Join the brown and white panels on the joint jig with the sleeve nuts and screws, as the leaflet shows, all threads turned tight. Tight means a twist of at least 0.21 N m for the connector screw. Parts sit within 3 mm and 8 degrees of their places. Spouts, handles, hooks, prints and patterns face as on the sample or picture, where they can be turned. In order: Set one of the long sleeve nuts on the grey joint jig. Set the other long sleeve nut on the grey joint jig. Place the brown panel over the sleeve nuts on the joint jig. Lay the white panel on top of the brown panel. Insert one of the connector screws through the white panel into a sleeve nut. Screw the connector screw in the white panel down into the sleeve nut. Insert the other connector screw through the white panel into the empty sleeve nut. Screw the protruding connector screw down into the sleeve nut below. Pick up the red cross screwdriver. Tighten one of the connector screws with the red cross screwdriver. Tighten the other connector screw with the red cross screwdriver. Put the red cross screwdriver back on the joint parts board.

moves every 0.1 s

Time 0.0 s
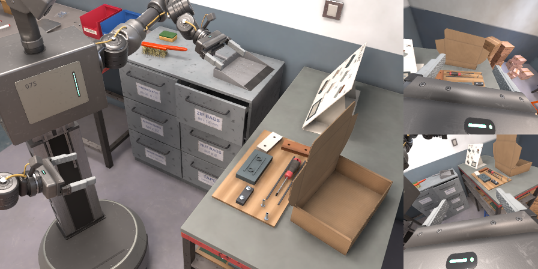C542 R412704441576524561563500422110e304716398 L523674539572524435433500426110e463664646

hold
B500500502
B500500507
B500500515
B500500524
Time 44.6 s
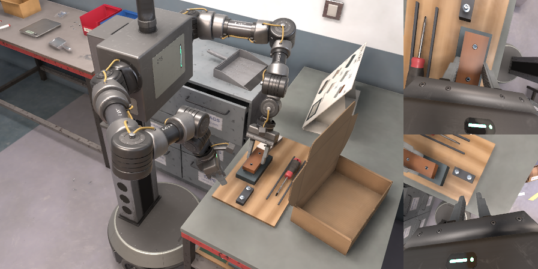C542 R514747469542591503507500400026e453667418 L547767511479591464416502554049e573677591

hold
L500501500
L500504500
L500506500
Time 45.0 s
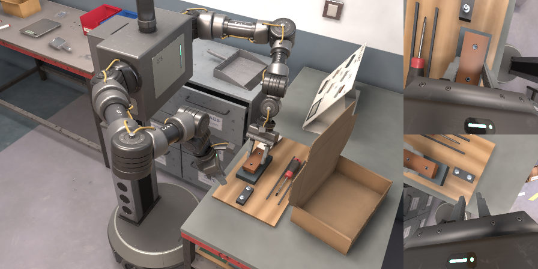C542 R514747469542591503507500400026e453667418 L547767511479591464416501554049e573677591

L500500500
hold
hold
hold
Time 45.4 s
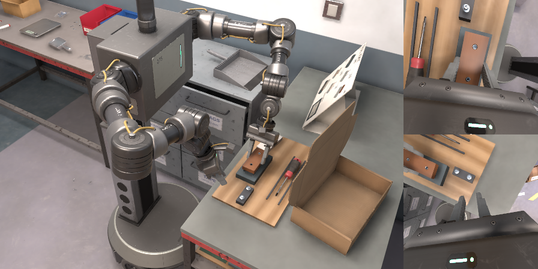C542 R514747469542591503507500400026e453667418 L547767511479591464416501554049e573677591

hold
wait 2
L500502500
L500504500499500500500
L500506500
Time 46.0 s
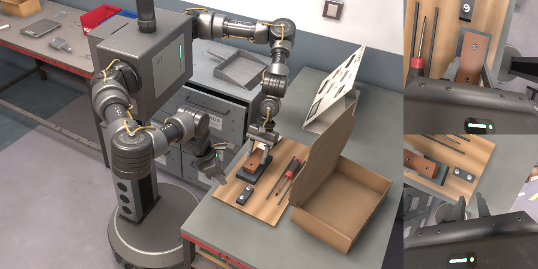C542 R514747469542591503507500400026e453667418 L547767511479591464416502554049e573677591

L500509500
L500511500
L500514500
hold
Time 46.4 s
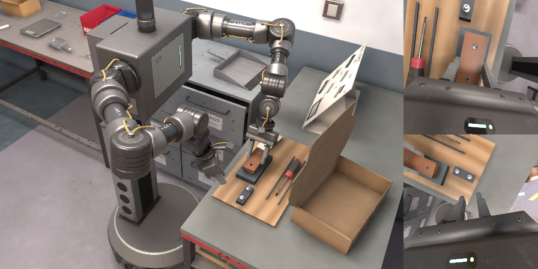C542 R513747469542591503507500400026e453667418 L547767511480591464416502554049e573677591

L501501500
hold
hold
hold
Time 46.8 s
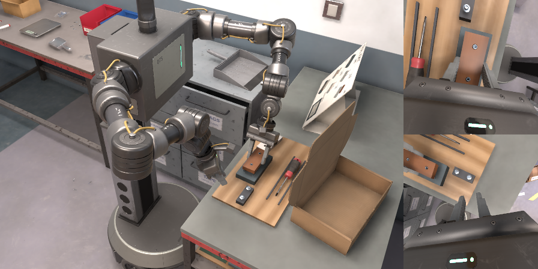C542 R514747469542591503507500400026e453667418 L547767511478591464416501554049e573677592

hold
hold
L499502500
L499505500
